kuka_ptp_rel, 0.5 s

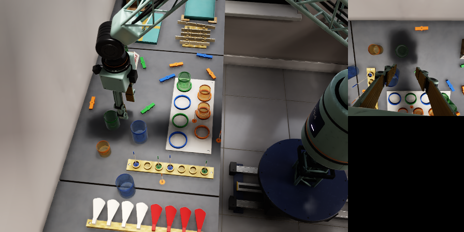R joints -6 49 86 0 47 14, 904 94 946, -2 -1 -100, -14 -99 1, 73. Torso joints 159. Base. Camera 650 799 1979, 5 -55 -84, -99 -10 0

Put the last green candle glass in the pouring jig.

PTP_REL {A1 -0.50, A2 5.18, A3 -10.44, A4 -0.15, A5 5.28, A6 2.27}
